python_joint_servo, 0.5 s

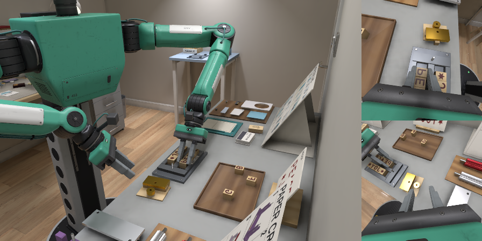R joints 96 56 -122 132 -138 35 49, 487 -142 125, 41 49 -77, 76 -65 0, 38. L joints 89 44 -125 115 -107 21 -2, 493 92 37, 14 -60 -79, -98 -22 -1, 27. Torso joints 676. Base. Camera 1024 -542 562, -59 69 -41, 77 64 -3
right.servo_j([1.674, 0.981, -2.128, 2.300, -2.405, 0.619, 0.849])
right.gripper.move(0.038)
left.servo_j([1.554, 0.773, -2.176, 2.015, -1.867, 0.365, -0.032])
left.gripper.move(0.027)
torso.move(0.676)
base.move(0.000, 0.000, 0.000)

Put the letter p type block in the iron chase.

right.servo_j([1.676, 0.981, -2.128, 2.300, -2.403, 0.620, 0.848])
left.servo_j([1.535, 0.788, -2.150, 2.017, -1.854, 0.380, -0.056])
left.gripper.move(0.000)
